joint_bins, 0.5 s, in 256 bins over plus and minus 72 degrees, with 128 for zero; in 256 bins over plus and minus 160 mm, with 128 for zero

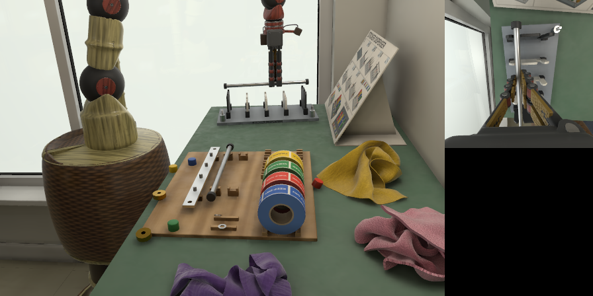R joints -38 13 22 86 0 59 -152, 495 369 116, 0 0 -100, 18 -98 0, 11. Torso joints 88. Camera 690 -1101 450, -25 90 -36, 97 24 -7

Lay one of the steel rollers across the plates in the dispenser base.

128 129 131 130 129 121 127 0 128
